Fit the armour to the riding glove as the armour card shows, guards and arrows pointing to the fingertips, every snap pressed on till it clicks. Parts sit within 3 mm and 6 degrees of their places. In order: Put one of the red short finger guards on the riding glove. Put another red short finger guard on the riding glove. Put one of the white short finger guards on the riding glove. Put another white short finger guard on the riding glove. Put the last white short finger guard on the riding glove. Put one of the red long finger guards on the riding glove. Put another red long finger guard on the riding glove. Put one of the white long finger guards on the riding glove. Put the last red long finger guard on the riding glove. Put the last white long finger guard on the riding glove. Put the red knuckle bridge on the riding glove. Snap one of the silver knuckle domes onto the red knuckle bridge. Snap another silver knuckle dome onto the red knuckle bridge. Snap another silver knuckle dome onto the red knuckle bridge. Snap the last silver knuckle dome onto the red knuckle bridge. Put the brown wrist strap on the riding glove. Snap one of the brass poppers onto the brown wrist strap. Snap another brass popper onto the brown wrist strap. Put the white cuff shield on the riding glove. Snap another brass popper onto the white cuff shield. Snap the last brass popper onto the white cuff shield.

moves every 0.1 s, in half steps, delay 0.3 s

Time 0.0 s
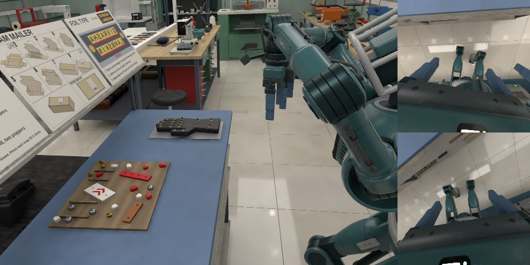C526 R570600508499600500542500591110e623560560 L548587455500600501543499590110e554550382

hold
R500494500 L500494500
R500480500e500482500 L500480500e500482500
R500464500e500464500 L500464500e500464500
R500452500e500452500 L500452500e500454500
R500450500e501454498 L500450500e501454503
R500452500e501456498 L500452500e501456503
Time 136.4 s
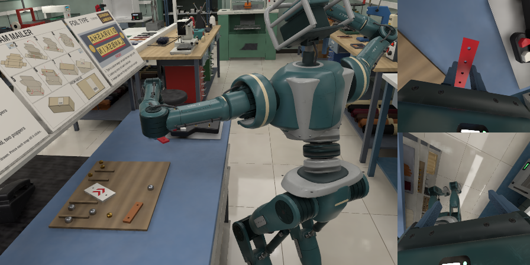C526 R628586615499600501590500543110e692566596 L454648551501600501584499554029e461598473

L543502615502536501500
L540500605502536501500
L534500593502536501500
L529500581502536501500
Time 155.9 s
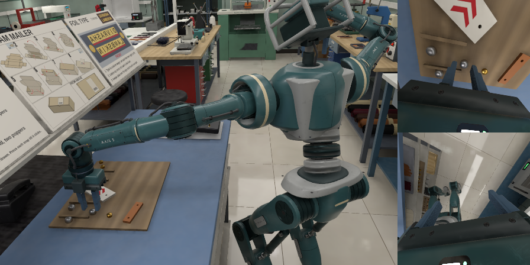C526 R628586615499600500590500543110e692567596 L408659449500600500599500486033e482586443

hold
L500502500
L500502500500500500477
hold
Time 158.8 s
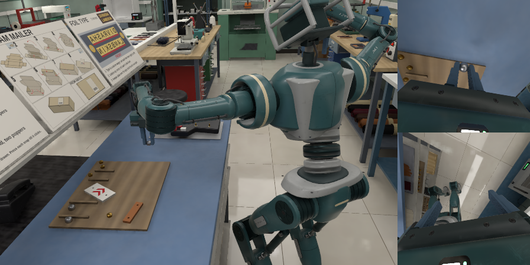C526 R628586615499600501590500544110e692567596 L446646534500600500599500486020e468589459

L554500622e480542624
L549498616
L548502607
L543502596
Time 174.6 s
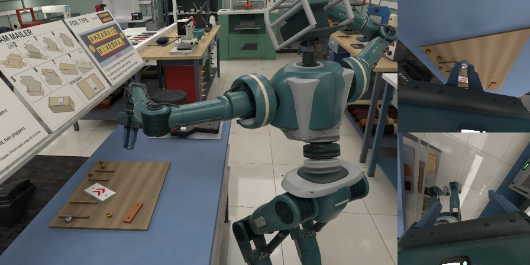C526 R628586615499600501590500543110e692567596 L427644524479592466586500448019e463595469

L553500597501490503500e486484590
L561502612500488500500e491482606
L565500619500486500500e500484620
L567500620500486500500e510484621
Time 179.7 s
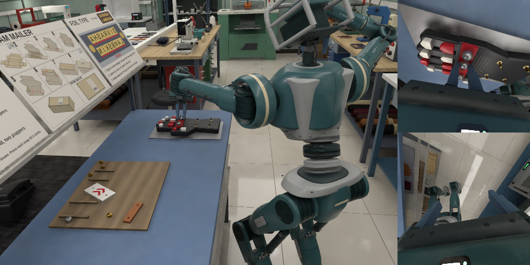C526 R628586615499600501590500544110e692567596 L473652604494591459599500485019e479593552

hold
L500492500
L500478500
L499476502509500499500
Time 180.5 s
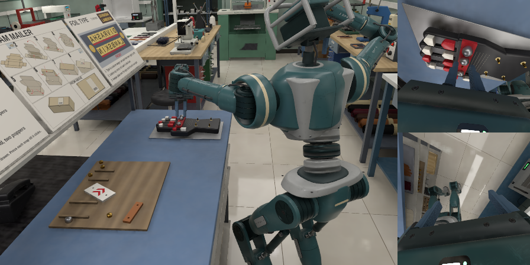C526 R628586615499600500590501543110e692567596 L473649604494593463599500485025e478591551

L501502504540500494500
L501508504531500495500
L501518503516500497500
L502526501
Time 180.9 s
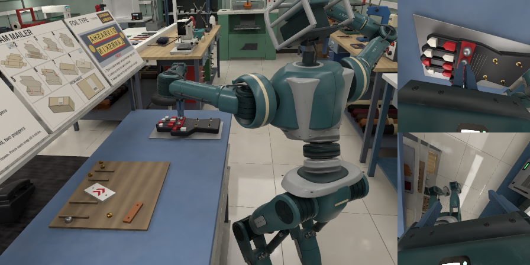C526 R628586615499600500590501543110e692566596 L473648605498599489599500485003e468589538

L500528500
L500532500
L500530500
L500522500
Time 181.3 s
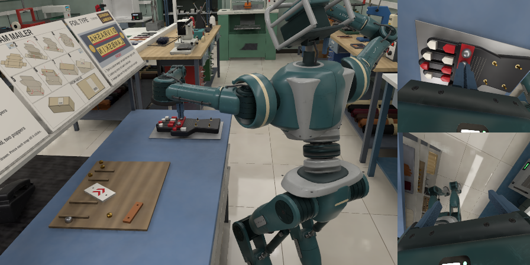C526 R628586615499600501590501544110e692566596 L473650605500600501599501485003e464591530

L500506500
L500498500
L500496500
hold
hold
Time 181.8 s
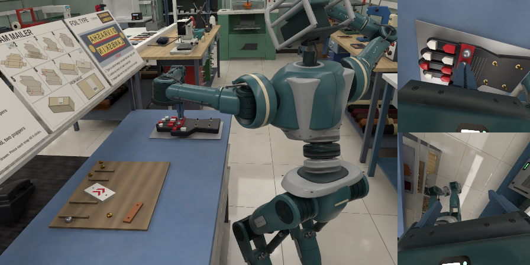C526 R628586615499600501590500543110e692567596 L473650605500600500599500485003e464591531

hold
L500488500
L497476495
L485476468499502502500e489482469
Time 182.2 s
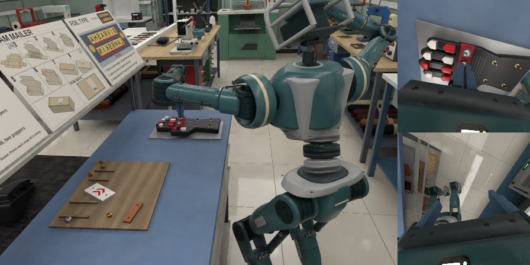C526 R628586615499600500590500543110e692566596 L473649605500600500599500485003e464591531

L470488436497502503525
L455496410495502503500
L451498398493504502500
L445500388492506504500
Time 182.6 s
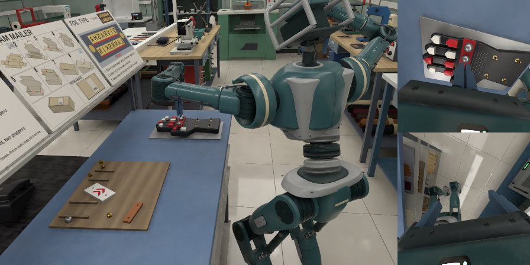C526 R628586615499600500590501543110e692567596 L471645601499600500599501484003e463589528

L443500383491506503500
L442500379491504503500
L440500378492504504500
L442500379492504504500
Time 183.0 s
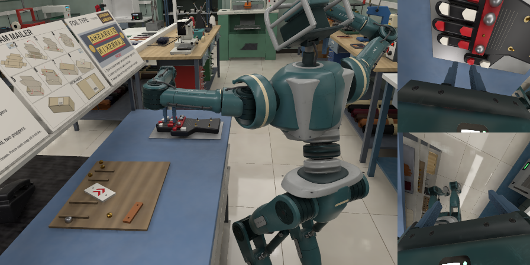C526 R628586615499600500590501544110e692567596 L460645579496600495598503481028e458590509

L442500379491504503500
L442498379491506503500
L440498378492506504500
L442500379492504504500
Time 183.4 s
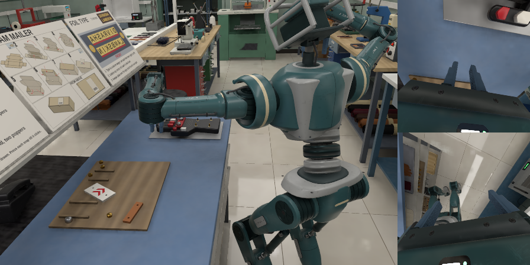C526 R628586615499600500590501544110e692567596 L448645554493599490597504478028e458593487

L443502377491504503500
L442500379491504503500e537520430
L440498378492504504500e538522439
L441500381492504504500e536518446
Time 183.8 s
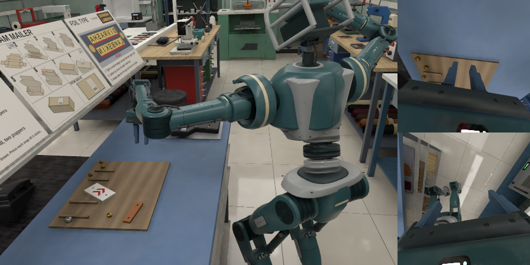C526 R628586615499600500590501543110e692567596 L436645528490598485596506474028e464596467

L441500381492504504500e537514451
L440500378491506503500
L440498378491506503500
L442500379492504504500
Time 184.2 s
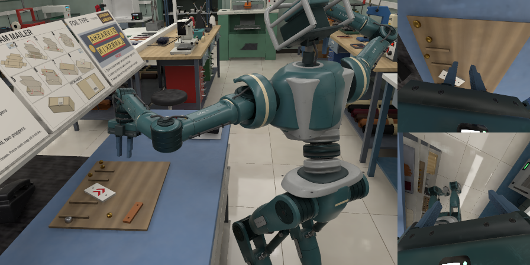C526 R628586615499600501590500543110e692566596 L423645503487597481595507470028e472600453

L442500379492504504500e519504479
L439498380492504504500e512504487
L441500383492504504500
L444506386490506505500
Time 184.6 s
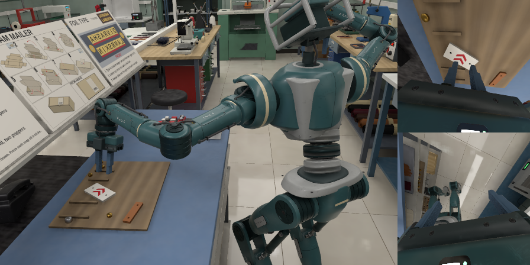C526 R628586615499600500590501543110e692567596 L411645477485596476594507467028e478602446

L449512396490506505500
L459524418492504504500
L470534442492504504500
L482536471492504504500
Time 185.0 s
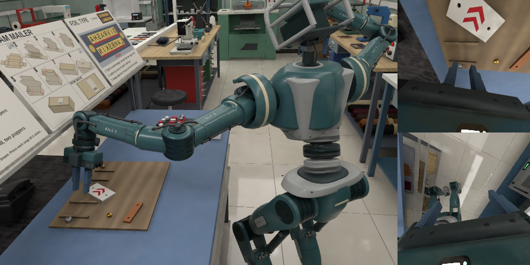C526 R628586615499600500590500543110e692567596 L399646453482594471593507463028e480602444

L488534490494504505500
L494524500
L497512501
hold
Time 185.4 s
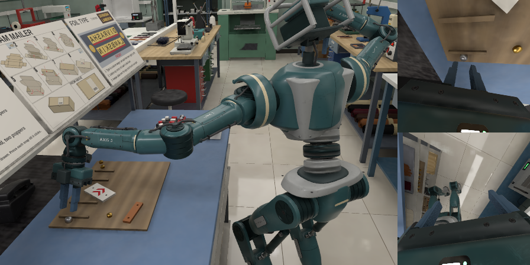C526 R628586615499600500590500543110e692567596 L394652442479592467592506460028e479601445

hold
hold
L498506499499496502500
L497512497501490503500
L494518494e496510507
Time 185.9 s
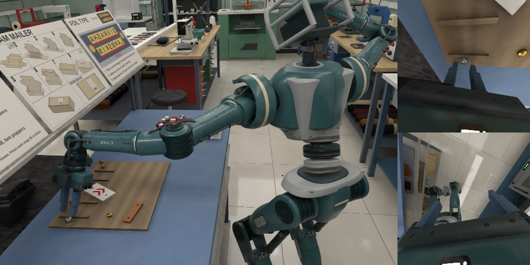C526 R628586615499600500590500543110e692567596 L393655442478591466591507460028e479601445

L494522492
L496520492
L497514495
L497508497
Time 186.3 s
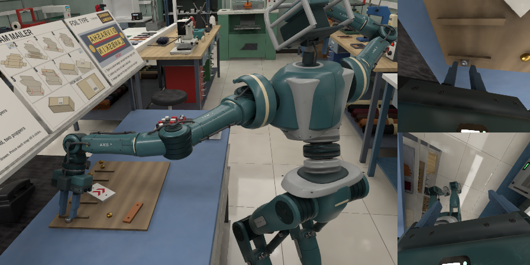C526 R628586615499600500590500543110e692567596 L392658441478591466593509464028e478602445

L498504499
hold
hold
L501500498500500500482
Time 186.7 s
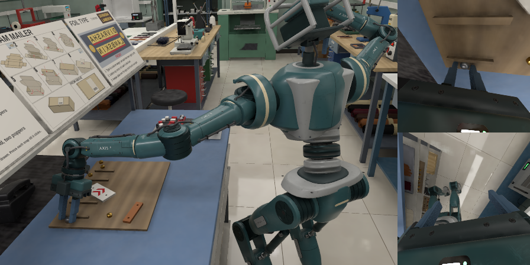C526 R628586615499600500590500544110e692567596 L392660440478591466593508464028e478603446

hold
hold
hold
hold
hold
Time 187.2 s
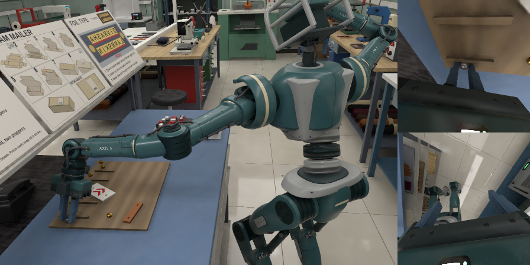C526 R628586615499600500590500544110e692567596 L392661440478591466593508464022e478603446

L500486500
L501470503
L511446512500498500500
L521432528
L532438558500496500500
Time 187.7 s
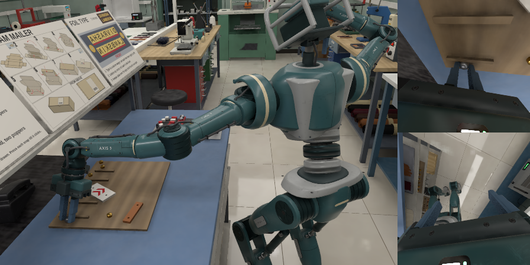C526 R628586615499600500590500543110e692567596 L392660440478591466593508464021e478603446

L539456588499496497500
L549478610499496497500e496506505
L557494623501496498500
L563500627501494498500
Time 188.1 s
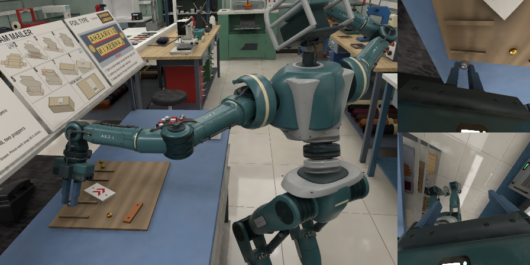C526 R628586615499600501590500543110e692567596 L396647446478591466593509465021e480601444

L564502627
L564502627499496496500
L564502627501496496500
L563502627501494496500e460496552
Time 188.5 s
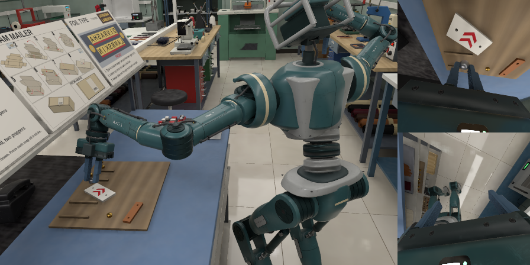C526 R628586615499600501590500543110e692566596 L407644470480591464594508468021e479601445

L564502627
L563500627499496497500
L565500626499496497500
L564502627501496498500
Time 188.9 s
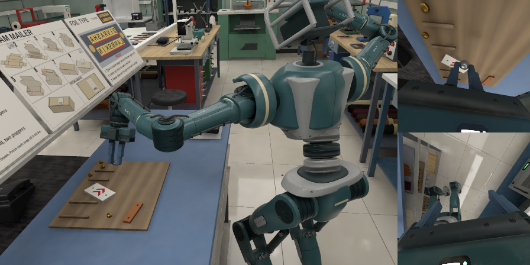C526 R628586615499600500590500543110e692566596 L420645496483592464595506471021e472599453

L563502625501496498500
L563500625501496498500
L563500625501494498500
L563500627e487482622
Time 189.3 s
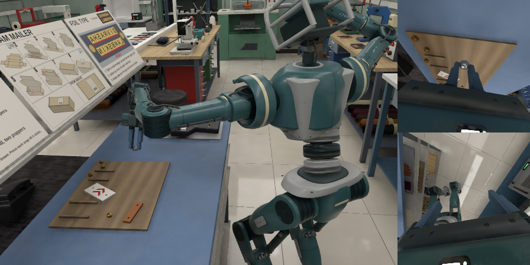C526 R628586615499600501590500544110e692567596 L434645522485592463596505474021e462596470

L563500625501496498500e497482623
L563500625501496498500e507480622
L562502622501496498500e519474624
L559500617501496498500e531466621
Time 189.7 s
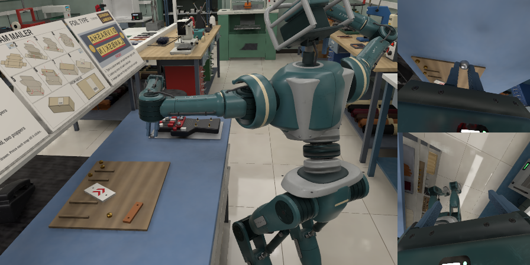C526 R628586615499600501590500543110e692566596 L446645545488592462597504477021e457593494

L555498610501496498500e538474611
L548500595503496499500
L541502582501496498500
L534502565501496498500
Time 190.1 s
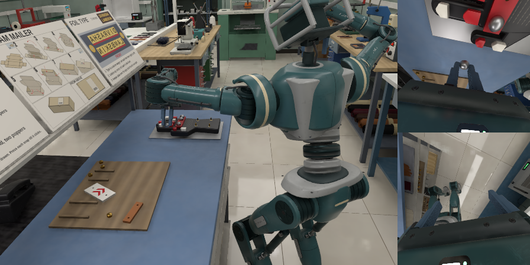C526 R628586615499600501590500543110e692567596 L460645574490591461598502480021e461587521

L525500548
L516502530500498500500
L510506520500498500500
L505508510
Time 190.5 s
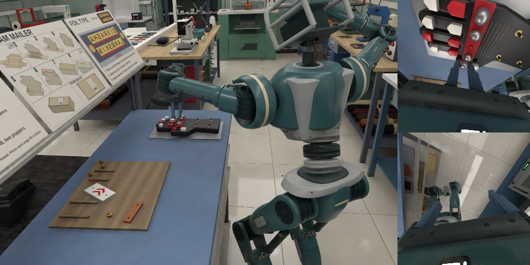C526 R628586615499600501590500543110e692567596 L469645592493592461599500483021e469587539

L501506504
L498504499
hold
hold
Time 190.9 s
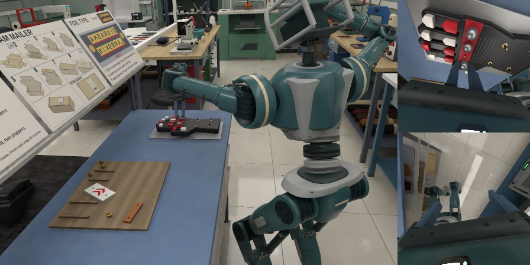C526 R628586615499600500590500544110e692567596 L472646597494592460599500485021e472588544

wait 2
L500506500
L500512500
L500518500
L500520500
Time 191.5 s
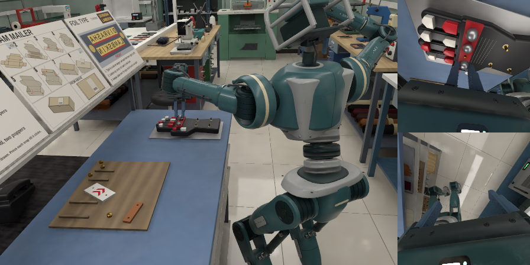C526 R628586615499600500590500543110e692567596 L472646597493592461599500485021e472588544

L500518500
L500514500
L500510500
hold
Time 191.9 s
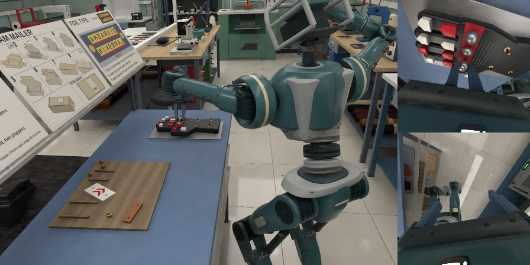C526 R628586615499600500590500543110e692567596 L472649597494592460599500485021e472590544

L501506498
hold
hold
L501502498499498497510
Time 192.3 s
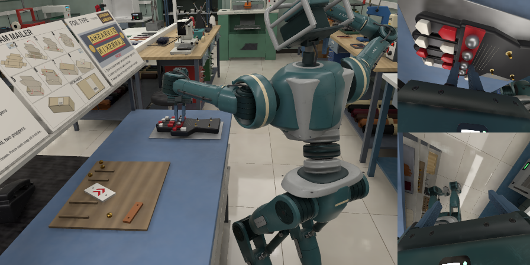C526 R628586615499600500590500543110e692567596 L472652597493592461599501485021e472591544

L501502498499498497506
hold
hold
L500492500
L500482500
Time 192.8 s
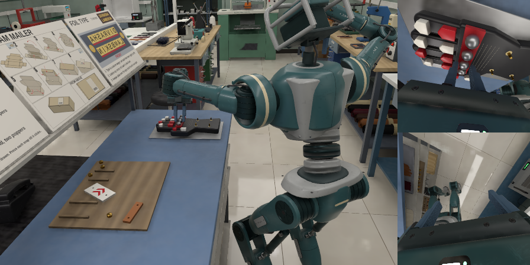C526 R628586615499600500590500543110e692567596 L472652597494592460599500485026e472591544

L499478502509500499500
L499486504524500497500e476480463
L499496504533500496480e466486441
L501500504537500495500
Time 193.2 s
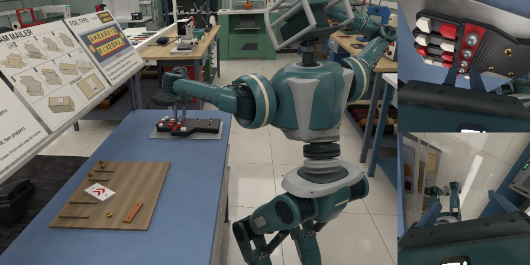C526 R628586615499600500590500543110e692567596 L472650597495592461599500485027e472590544

L501502504537500495500
L501502504538500493500
L501508503529500495500
L501518503
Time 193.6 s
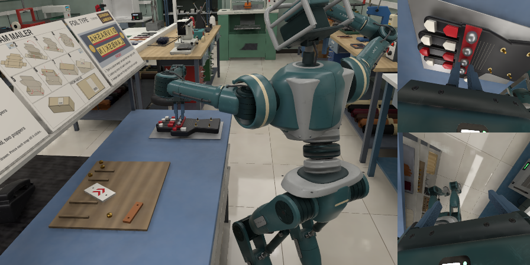C526 R628586615499600500590500543110e692567596 L472649598497599483599500485013e466588534

L501524503
L500530500500500500500
L500532500
hold
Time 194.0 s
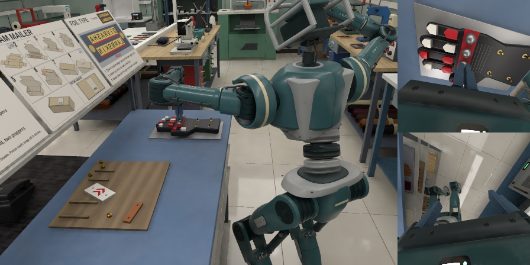C526 R628586615499600501590501544110e692567596 L472650598500600500599500485004e462590524

L500522500
L500508500
L500500500
hold
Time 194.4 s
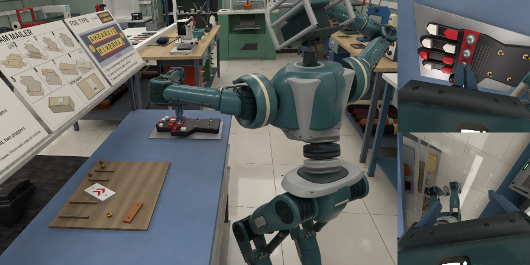C526 R629586615499600501590501544110e692567596 L472650598499600501599501485004e462590523

hold
L500500500
hold
L500492500
L500480500
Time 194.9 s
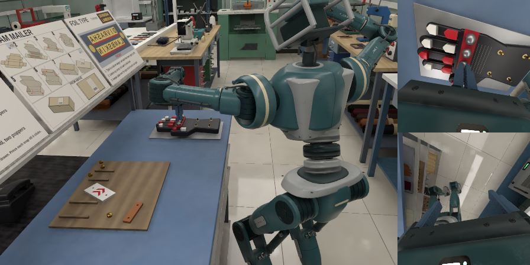C526 R628586615499600500590500543110e692567596 L472650598500600500599500485004e462590524

L495476482500500500531
L489484448500502500500e485490447
L481494414e479494414
L479498395501502498500
L477500381499504497500
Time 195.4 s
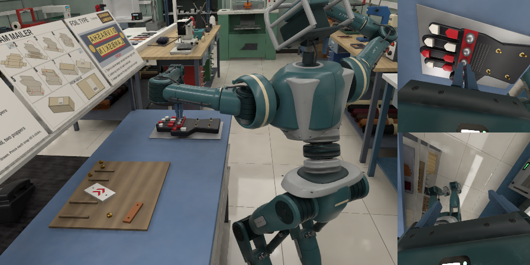C526 R628586615499600500590500543110e692567596 L472647597500600500599500485010e461589522

L473500374
L471500367498502499500
L472500365498502499500
L473500366498504499500
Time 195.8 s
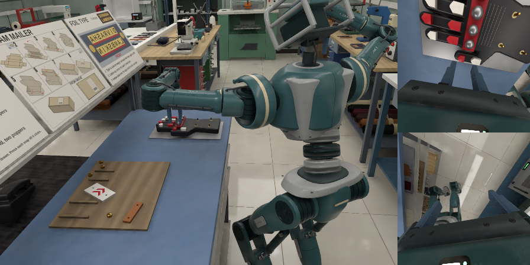C526 R628586615499600500590501544110e692567596 L467646577500600501599500483035e457590501

L473500366
L472500365498504499500
L472500365e568534385
L472500365498504499500e578540393
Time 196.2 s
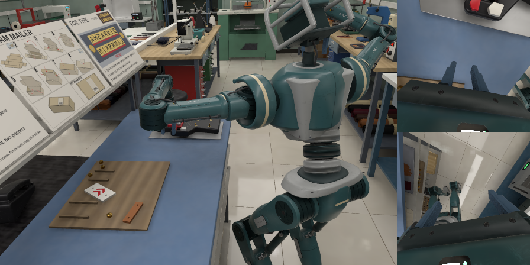C526 R628586615499600500590501543110e692567596 L462646549500600501598500481035e461595473

L473500366
L473500368498504499500e585510418
L472502363e590480422
L472498365500502500500
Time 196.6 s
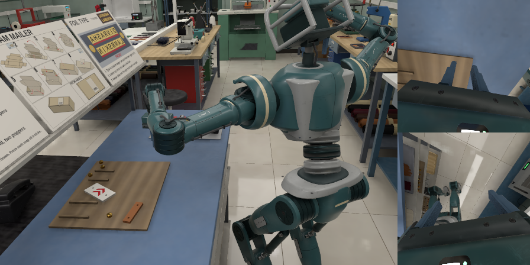C526 R628586615499600500590500544110e692567596 L456646521500600500598500479035e475602449

L472498365500504500500
L472498365
L471500367498502499500e559502473
L474502372498502499500e548502480
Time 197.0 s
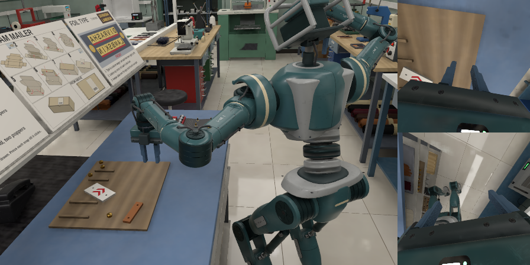C526 R628586615499600500590500543110e692567596 L450646493500600500597500477035e494601433

L476504379498504499500e536500486
L478514397e528502490
L483534421499504502500
L489546450
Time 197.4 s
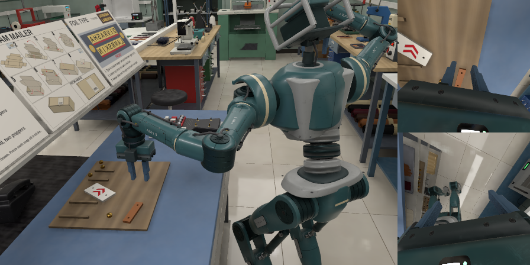C526 R628586615499600501590500543110e692567596 L444646465501600501597500475035e507602426

L495544477
L498530493
L501518498
L500508500
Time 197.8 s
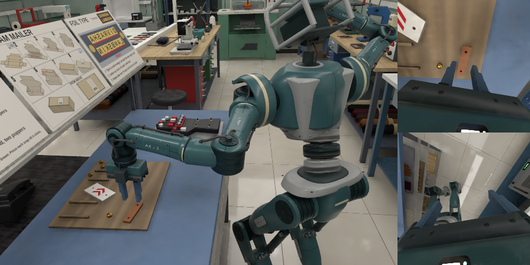C526 R628586615499600501590500543110e692566596 L441652448500600500596500472035e512603425

hold
hold
hold
L500506500500502500500
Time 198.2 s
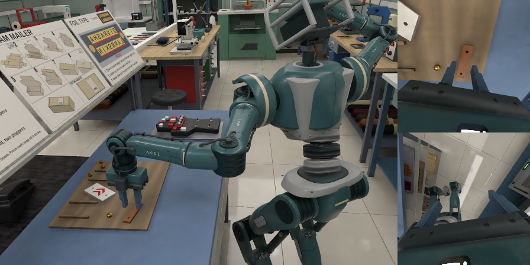C526 R628586615499600500590500543110e692566596 L440656447500600500596500472035e513604425

L500512500
L501520498
L500522500
L500520500
L500514500
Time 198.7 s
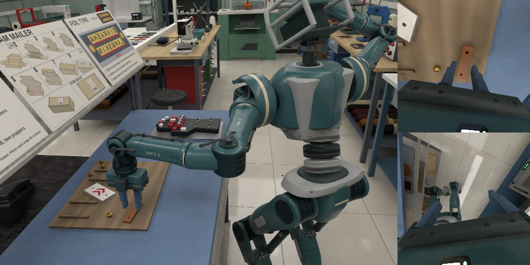C526 R628586615499600500590500543110e692566596 L440657447500600500596500472035e512604425

L500510500
hold
hold
L500500500501502498478
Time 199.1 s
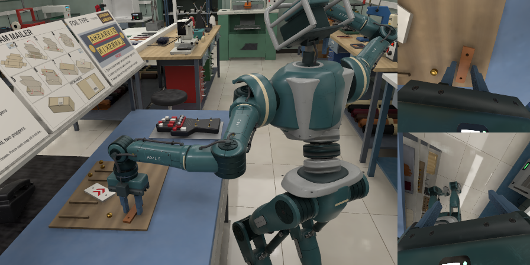C526 R628586615499600500590500543110e692566596 L440661447500600500596500472035e513605425

hold
L500500500500500500500
hold
hold
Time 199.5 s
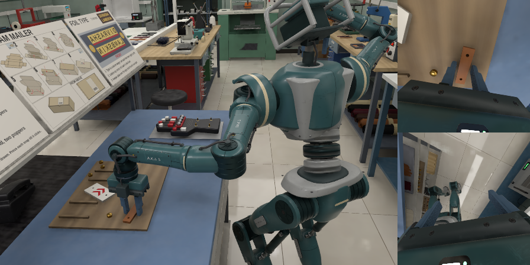C526 R628586615499600500590500543110e692566596 L440662447500600500596500471029e512606425

hold
L500486500
L499470502e496496501
L502446513e498490499
